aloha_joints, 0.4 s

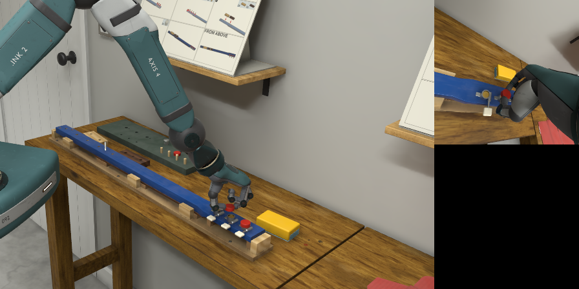R joints -34 34 119 -10 0, 491 307 944, -1 0 -100, 83 55 0, 9, tips 18 30 106, 18 63 108, 7 45 63. Torso joints 709. Base. Camera 692 -701 1547, -21 89 -39, 97 25 5
[-0.590, 0.599, 2.072, -0.172, 0.008, 0.09, 0.018, 0.030, 0.106, 0.018, 0.063, 0.108, 0.007, 0.045, 0.063, 0.709, 0.000, 0.000, 0.000]

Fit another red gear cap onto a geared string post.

[-0.572, 0.612, 2.064, -0.179, -0.003, 0.00, 0.017, 0.032, 0.105, 0.019, 0.057, 0.105, 0.007, 0.045, 0.063, 0.709, 0.000, 0.000, 0.000]
